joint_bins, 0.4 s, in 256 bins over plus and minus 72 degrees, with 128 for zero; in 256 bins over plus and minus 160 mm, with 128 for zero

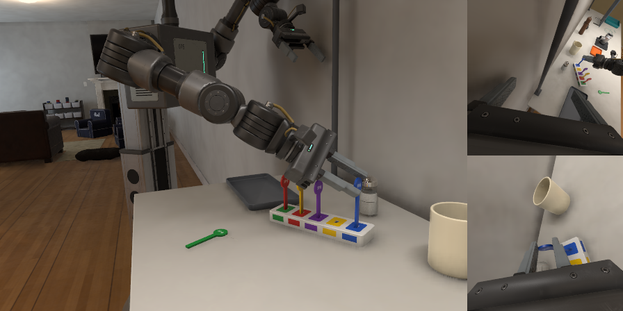R joints 83 52 -111 64 -6 5 -35, 769 -473 114, 81 23 -53, -21 -74 -64, 29. L joints 144 2 -131 115 -27 -14 -6, 565 -26 360, 66 -38 -65, -48 -87 2, 110. Torso joints 770. Camera 849 -1117 315, -44 87 -22, 90 44 -5

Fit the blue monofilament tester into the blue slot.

127 128 128 127 129 128 128 56 128 128 128 128 128 128 128 255 128
